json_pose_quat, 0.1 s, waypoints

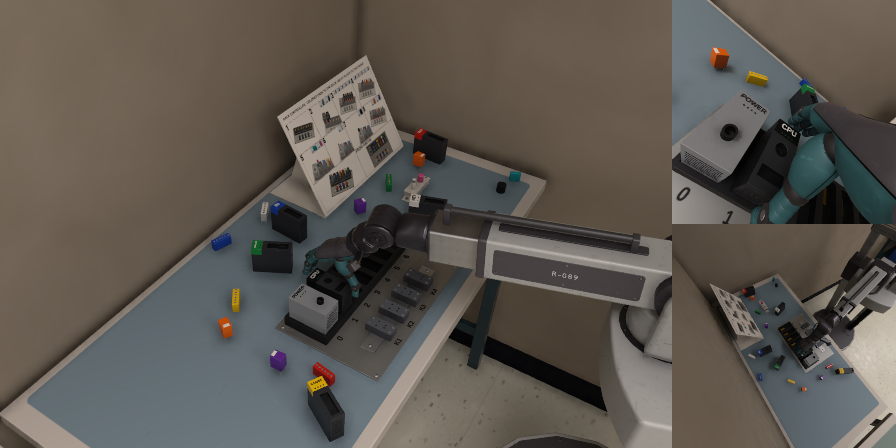R 710 -78 81, 0 4 -100, 95 -32 -1, 93, tips 15 -17 118, 21 112 114, 4 112 119, -12 112 115, -28 109 93. Base. Camera 459 930 1142, 18 -74 -65, -97 -24 1
{"arm": {"position": [0.710, -0.078, 0.081], "rotation": [0.017, -0.813, -0.583, -0.013], "gripper": 0.093, "thumb": [0.015, -0.017, 0.118], "index": [0.021, 0.112, 0.114], "middle": [0.004, 0.112, 0.119], "ring": [-0.012, 0.112, 0.115], "little": [-0.028, 0.109, 0.093]}, "base": [0.000, 0.000, 0.000]}

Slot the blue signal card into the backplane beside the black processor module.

{"arm": {"position": [0.701, -0.106, 0.089], "rotation": [0.017, -0.813, -0.582, -0.013], "middle": [0.004, 0.113, 0.119], "little": [-0.028, 0.108, 0.094]}}
